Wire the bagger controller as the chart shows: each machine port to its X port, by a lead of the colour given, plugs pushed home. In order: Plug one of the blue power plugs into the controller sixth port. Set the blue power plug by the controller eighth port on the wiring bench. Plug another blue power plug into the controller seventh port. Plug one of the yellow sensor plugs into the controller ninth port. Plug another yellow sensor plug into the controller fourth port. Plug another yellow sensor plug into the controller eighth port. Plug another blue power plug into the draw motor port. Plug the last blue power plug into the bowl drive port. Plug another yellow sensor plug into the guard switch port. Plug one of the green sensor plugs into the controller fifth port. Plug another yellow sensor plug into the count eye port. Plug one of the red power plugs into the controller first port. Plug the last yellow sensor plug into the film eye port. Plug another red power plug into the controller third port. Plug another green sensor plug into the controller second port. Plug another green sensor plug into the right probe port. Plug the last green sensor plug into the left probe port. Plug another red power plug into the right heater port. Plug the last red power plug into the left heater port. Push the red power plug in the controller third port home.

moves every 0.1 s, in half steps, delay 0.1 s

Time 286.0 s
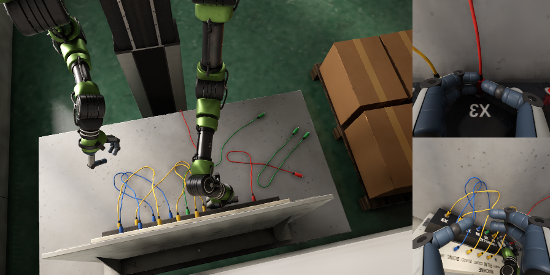C568 R411775339522596485556500583024t500479629i512520631m488521631e374733440 L512819305503599486599498512003t500509626i512489629m488487631e500745394

hold
hold
hold
hold
hold
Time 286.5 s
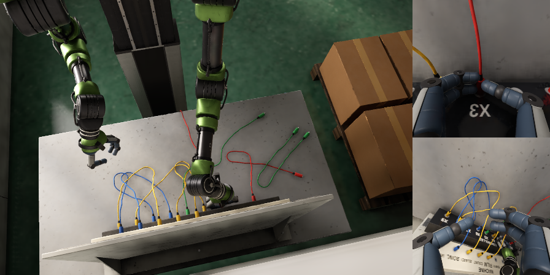C568 R411775339522596485556500583024t500479629i512520631m488521631e374733440 L512819305503599486599498512003t500509626i512489629m488487631e500745394

hold
hold
hold
hold
hold
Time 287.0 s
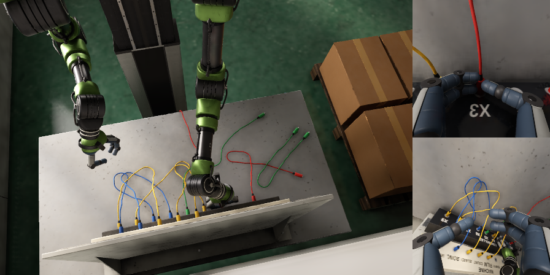C568 R411775339522596485556500583024t500479629i512520631m488521631e374733440 L512819305503599486599498512003t500509626i512489629m488487631e500745394

hold
hold
hold
hold
hold
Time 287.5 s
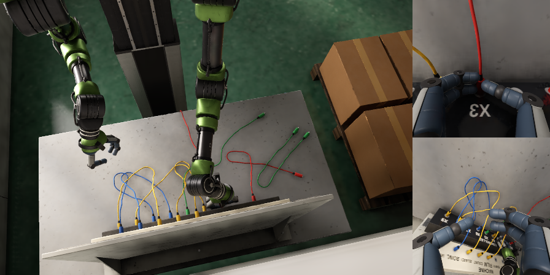C568 R411775339522596485556500583024t500479629i512520631m488521631e374733440 L512819305503599486599498512003t500509626i512489629m488487631e500745394

hold
hold
hold
hold
hold
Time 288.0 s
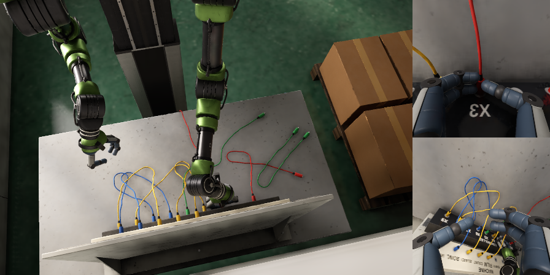C568 R411775339522596485556500583024t500479629i512520631m488521631e374733440 L512819305503599486599498512003t500509626i512489629m488487631e500745394

hold
hold
hold
hold
hold
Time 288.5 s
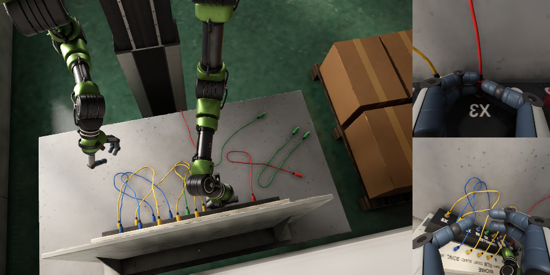C568 R411775339522596485556500583024t500479629i512520631m488521631e374733440 L512819305503599486599498512003t500509626i512489629m488487631e500745394

hold
hold
hold
hold
hold
